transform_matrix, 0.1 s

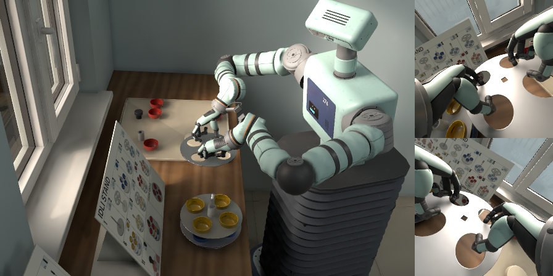R 454 -110 150, 5 35 -94, 100 -9 2, 18, tips 13 18 91, 14 58 92, 5 37 53. L 461 -25 151, 0 -35 -94, -100 8 -3, 18, tips 13 -18 91, 14 -58 92, 5 -37 53. Base. Camera 841 1094 1070, -25 -77 -58, -96 28 5
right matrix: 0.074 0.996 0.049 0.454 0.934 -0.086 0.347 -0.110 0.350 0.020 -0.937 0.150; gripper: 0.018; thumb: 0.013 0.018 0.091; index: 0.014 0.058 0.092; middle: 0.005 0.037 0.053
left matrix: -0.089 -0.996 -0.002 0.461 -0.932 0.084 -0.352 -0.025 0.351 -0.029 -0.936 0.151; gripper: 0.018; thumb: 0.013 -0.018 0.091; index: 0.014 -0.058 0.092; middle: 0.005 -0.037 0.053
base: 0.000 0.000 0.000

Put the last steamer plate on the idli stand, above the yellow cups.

right matrix: 0.041 0.998 0.040 0.466 0.935 -0.052 0.350 -0.060 0.352 0.023 -0.936 0.167; gripper: 0.003; thumb: 0.013 0.020 0.090; index: 0.015 0.052 0.090; middle: 0.005 0.037 0.054
left matrix: -0.055 -0.998 0.004 0.470 -0.938 0.050 -0.344 0.026 0.343 -0.023 -0.939 0.168; gripper: 0.003; thumb: 0.013 -0.020 0.090; index: 0.015 -0.053 0.090; middle: 0.005 -0.038 0.053
